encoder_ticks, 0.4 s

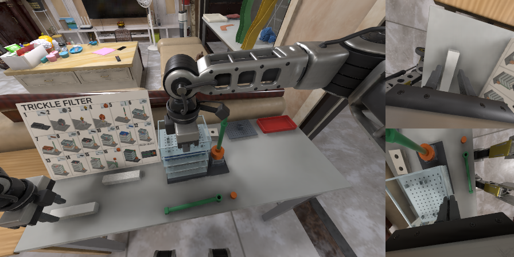R joints 94 14 -95 106 -88 85 -8, 356 11 980, 0 0 -100, -99 -16 0, 3. L joints 55 97 -95 122 -111 54 -49, 242 414 820, 0 0 -100, 99 16 0, 39. Torso joints 442. Base. Camera 119 -2 1314, 67 -2 -74, -3 -100 0
3112,2211,970,3254,1049,3019,1962,3,2672,3148,962,3438,789,2665,1494,39,442,0,0,2048

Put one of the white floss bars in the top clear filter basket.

3099,2210,958,3252,1032,3007,1963,0,2648,3109,942,3401,760,2628,1515,39,442,0,0,2048
